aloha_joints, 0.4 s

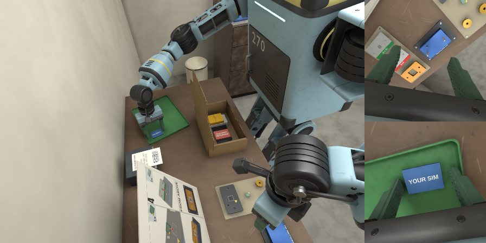R joints 76 7 -91 49 85 -67 -64, 535 -50 818, -5 17 -98, 97 26 0, 69. L joints 89 95 -85 129 87 -86 -26, 279 444 1025, 0 1 -100, -86 -51 0, 70. Torso joints 513. Base. Camera 449 552 1505, -5 -67 -74, -97 20 -11
[1.553, 1.664, -1.487, 2.248, 1.523, -1.504, -0.452, 0.64, 1.322, 0.131, -1.593, 0.852, 1.481, -1.178, -1.124, 0.63, 0.513, 0.000, 0.000, 0.000]

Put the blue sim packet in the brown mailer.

[1.553, 1.664, -1.487, 2.248, 1.523, -1.504, -0.452, 0.64, 1.322, 0.131, -1.593, 0.853, 1.480, -1.178, -1.124, 0.39, 0.513, 0.000, 0.000, 0.000]
